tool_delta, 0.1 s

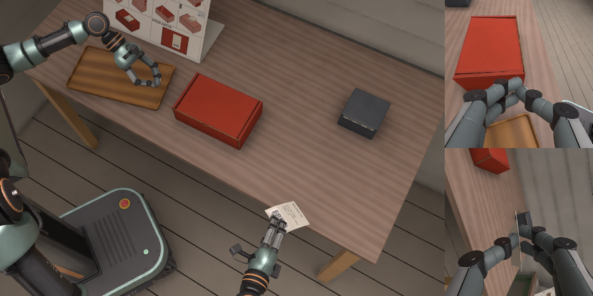R 75 1063 266, 34 29 89, 33 -93 17, 0, tips 0 -7 145, 12 6 147, -12 7 145. L -272 1107 726, 61 64 -46, -60 0 -80, 0, tips 0 4 144, 12 -4 146, -12 -6 146. Base. Camera 2030, -5 91 41, 100 6 0

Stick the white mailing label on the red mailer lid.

R508500507500501500500t500506498i500495498m500496499 L500499500500500500500t500500500i500499499m500500500 B500500500
